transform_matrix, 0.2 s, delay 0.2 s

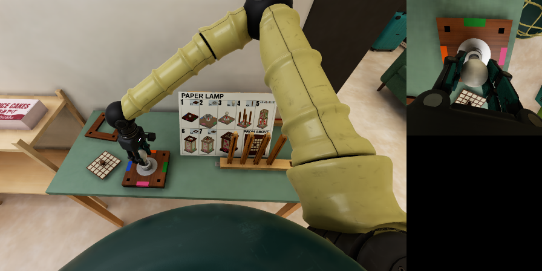R 564 125 120, -1 0 -100, -85 53 1, 41. Base. Head -15 52. Camera 123 -19 746, 60 -16 -78, -25 -97 0
matrix: -0.530 -0.848 -0.009 0.564 -0.848 0.530 -0.004 0.125 0.008 0.005 -1.000 0.120; gripper: 0.041
base: 0.000 0.000 0.000
head: -0.257 0.901

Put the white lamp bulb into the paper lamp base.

matrix: -0.531 -0.847 -0.006 0.565 -0.847 0.531 -0.001 0.125 0.004 0.004 -1.000 0.118; gripper: 0.037
